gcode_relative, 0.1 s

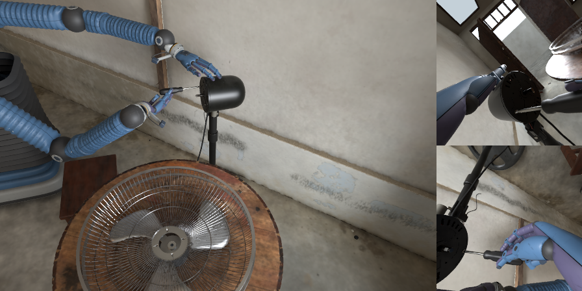R 905 -441 829, 79 57 24, -11 51 -85, 17, tips 13 27 144, 23 56 142, 5 61 142, -9 36 58. L 1031 -422 839, 29 -43 -85, -54 66 -52, 18, tips 62 -120 84, 27 -149 123, -4 -157 129, -20 -145 127. Camera 766 -1475 1616, 23 65 -73, 96 -29 5

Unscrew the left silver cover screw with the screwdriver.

T1 G91 G1 X0.0 Y0.4 Z-0.3 A-2.6 B-0.2 C-0.3 S1.8
T2 G91 G1 X-0.4 Y0.0 Z0.7 A0.0 B0.0 C0.0 S3.1
